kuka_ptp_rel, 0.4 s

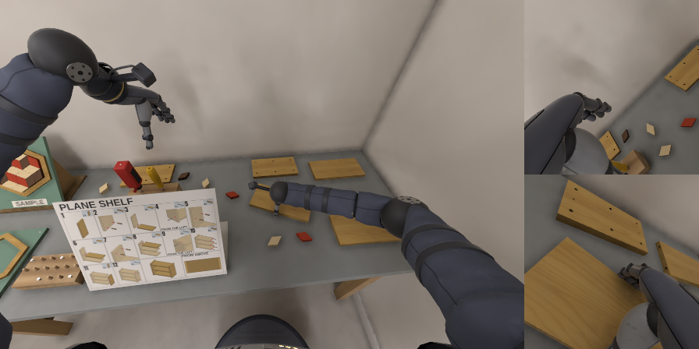R joints 60 20 -92 80 26 -73 94, 585 -74 12, -3 1 -100, 95 -31 -3, 96, tips 16 -12 121, 21 118 115, 4 119 116, -13 118 114, -28 113 96. L joints 78 57 -51 109 68 -91 39, 551 268 392, 0 0 -100, -100 10 0, 96, tips 15 12 123, 21 -106 124, 4 -106 125, -13 -107 122, -28 -104 102. Torso joints 783. Base. Head 0 47. Camera 131 0 674, 68 0 -73, 0 -100 0

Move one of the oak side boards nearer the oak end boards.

R: PTP_REL {A1 3.15, A2 2.47, A3 0.88, A4 5.85, A5 1.99, A6 -3.22, A7 1.18}
R: SET_thumb({thumb_x -1.1, thumb_y 0.8, thumb_z 0.5})
R: SET_middle({middle_x 0.0, middle_y -1.0, middle_z 0.7})
L: PTP_REL {A1 0.08, A2 -0.09, A3 -0.01, A4 -0.06, A5 0.00, A6 -0.08, A7 0.00}
